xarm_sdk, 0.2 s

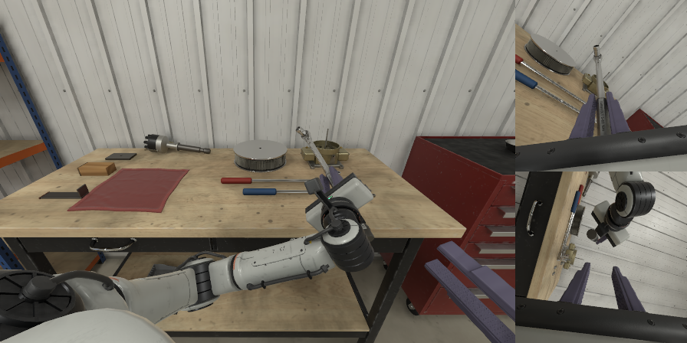R 509 22 142, 48 86 16, -23 -6 97, 44. L 616 280 157, 83 56 -6, 40 -51 76, 21. Camera 136 65 420, 63 63 -45, 71 -71 0
right.set_servo_cartesian([509.2, 22.0, 141.9, 80.5, 9.8, 149.0])
right.set_gripper_position(290)
left.set_servo_cartesian([616.0, 280.4, 157.0, 94.2, -40.3, 121.2])
left.set_gripper_position(142)

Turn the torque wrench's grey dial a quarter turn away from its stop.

right.set_servo_cartesian([504.3, -5.7, 153.9, 80.4, 9.9, 149.0])
left.set_servo_cartesian([608.1, 287.4, 152.6, 92.3, -47.6, 114.0])
left.set_gripper_position(3)
